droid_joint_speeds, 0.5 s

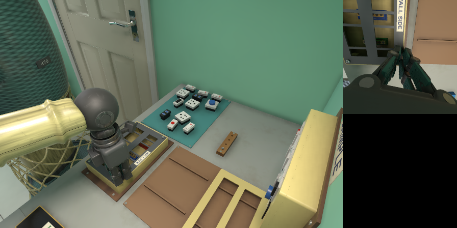R joints 95 57 79 117 -90 -82 -1, 657 -239 839, 1 2 -100, 87 -49 0, 8. Torso joints 562. Camera 924 -485 1321, -31 70 -64, 93 37 -4

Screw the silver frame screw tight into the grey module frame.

[-0.04, 0.02, 0.02, -0.03, -0.06, -0.03, 1.91, 1.00, 0.009]
